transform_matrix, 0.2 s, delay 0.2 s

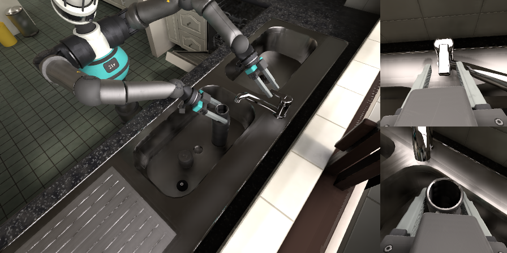R 577 158 240, 66 46 -59, 57 -82 0, 55. L 670 356 274, 78 3 -62, 4 -100 0, 46. Camera 824 -257 880, -41 37 -83, 74 67 -7
right matrix: 0.485 0.570 0.664 0.577 0.340 -0.822 0.457 0.158 0.806 0.004 -0.592 0.240; gripper: 0.055
left matrix: 0.618 0.037 0.785 0.670 0.022 -0.999 0.030 0.356 0.786 -0.001 -0.619 0.274; gripper: 0.046

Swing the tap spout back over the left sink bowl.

right matrix: 0.509 0.502 0.699 0.552 0.294 -0.865 0.408 0.098 0.809 -0.002 -0.588 0.314; gripper: 0.045
left matrix: 0.659 0.059 0.750 0.621 0.038 -0.998 0.045 0.331 0.751 0.000 -0.660 0.320
